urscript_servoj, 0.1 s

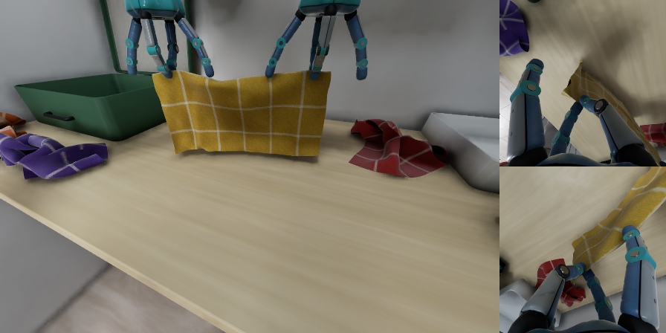R joints 104 32 -88 75 -72 82 -116, 515 -65 977, 0 0 -100, 100 -4 0, 0, tips 0 -2 123, 76 0 122, 0 7 123, -75 0 122. L joints 99 51 -87 85 -75 83 52, 523 195 977, 1 0 -100, 100 -2 1, 0, tips 0 3 124, 75 0 122, 0 -8 123, -75 0 122. Torso joints 404. Base. Head 6 34. Camera 165 9 1015, 82 9 -56, 10 -99 0
servoj([1.8112, 0.5622, -1.5379, 1.3060, -1.2619, 1.4366, -2.0319]) # right
rq_move(255) # right
set_thumb([0.000, -0.002, 0.123]) # right
set_index([0.076, 0.000, 0.122]) # right
set_middle([0.000, 0.007, 0.123]) # right
set_ring([-0.075, 0.000, 0.122]) # right
servoj([1.7193, 0.8883, -1.5175, 1.4894, -1.3138, 1.4531, 0.9001]) # left
rq_move(255) # left
set_thumb([0.000, 0.003, 0.124]) # left
set_index([0.075, 0.000, 0.122]) # left
set_middle([0.000, -0.008, 0.123]) # left
set_ring([-0.075, 0.000, 0.122]) # left
set_torso([0.404])
set_base([0.000, 0.000, 0.0000])
set_head([0.1036, 0.5933])

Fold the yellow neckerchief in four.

servoj([1.8232, 0.6130, -1.5291, 1.4503, -1.2636, 1.4221, -1.9546]) # right
rq_move(254) # right
set_thumb([0.000, 0.025, 0.099]) # right
set_index([0.076, 0.000, 0.121]) # right
set_middle([0.000, -0.030, 0.088]) # right
servoj([1.7280, 0.9491, -1.5102, 1.6334, -1.3052, 1.4483, 0.9926]) # left
set_thumb([0.000, -0.027, 0.098]) # left
set_index([0.076, 0.000, 0.122]) # left
set_middle([0.000, 0.029, 0.089]) # left
